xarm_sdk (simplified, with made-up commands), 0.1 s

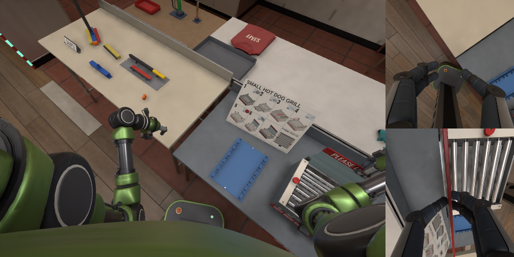R 398 -654 280, -10 7 -99, -87 47 12, 2, tips 0 -12 145, 12 8 146, -12 7 148. L 432 248 252, 14 0 -99, 34 -94 5, 42, tips 0 30 146, 12 -30 147, -12 -29 146. Base. Camera 96 9 1016, 46 8 -88, 17 -99 0
right.set_servo_cartesian([397.5, -653.7, 280.4, 173.1, 0.8, -118.4])
right.set_gripper_position(15)
right.move_thumb(0.0, -11.6, 145.5)
right.move_index(11.5, 8.2, 146.4)
right.move_middle(-11.5, 7.3, 147.6)
left.set_servo_cartesian([431.6, 248.4, 252.3, 177.2, -7.7, 20.1])
left.set_gripper_position(282)
left.move_thumb(0.0, 29.8, 145.5)
left.move_index(11.5, -29.6, 147.0)
left.move_middle(-11.5, -28.9, 146.3)
base.move(0.0, 0.0, 0.0)

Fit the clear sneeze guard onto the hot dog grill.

right.set_servo_cartesian([397.5, -654.0, 288.2, 173.0, 0.8, -118.4])
right.set_gripper_position(55)
right.move_thumb(0.0, -14.6, 145.5)
right.move_index(11.5, 12.2, 146.4)
right.move_middle(-11.5, 11.3, 147.6)
left.set_servo_cartesian([431.8, 248.5, 252.3, 177.2, -7.8, 20.1])
left.set_gripper_position(284)
left.move_thumb(0.0, 29.5, 145.7)
left.move_index(11.5, -29.5, 147.0)
left.move_middle(-11.5, -28.9, 147.0)
base.move(0.1, 0.1, 0.0)
